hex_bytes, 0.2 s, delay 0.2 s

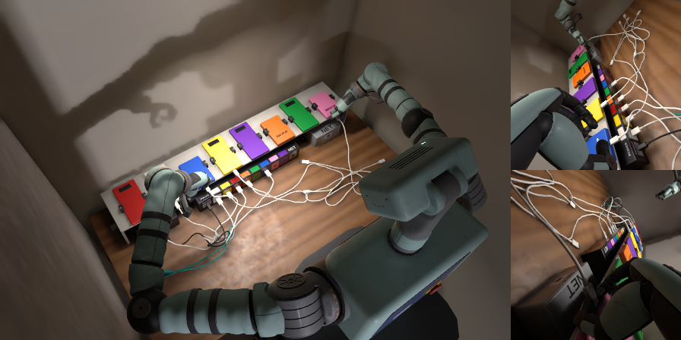R 321 1177 1001, -26 95 17, -75 -9 -66, 1, tips 22 31 88, 15 52 93, 6 38 52. L -133 1031 584, -6 100 6, -66 0 -76, 9, tips 15 -24 90, 14 -55 92, 5 -36 62. Base. Camera 2074, 2 84 54, 100 -2 0

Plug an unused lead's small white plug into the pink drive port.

8BE8227E688A7EC889F018008008007FE80D7FB8008008008067FD7FC800800800E2E8008008008008008008008008008047FF801
